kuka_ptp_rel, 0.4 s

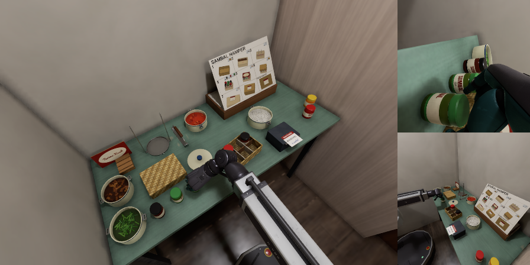R joints 19 91 29 46 -77 -124, 629 -53 71, 54 -1 -84, 1 100 -1, 40, tips 15 7 122, 15 87 122, 6 36 87, -9 31 78, -19 32 70. Torso joints 539. Base. Camera 320 120 847, 49 -40 -77, -72 -68 -11

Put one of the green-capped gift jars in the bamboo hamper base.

GRIP(24.4)
SET_thumb({thumb_x 0.0, thumb_y 12.0, thumb_z -0.1})
SET_index({index_x 0.1, index_y -9.8, index_z 0.6})
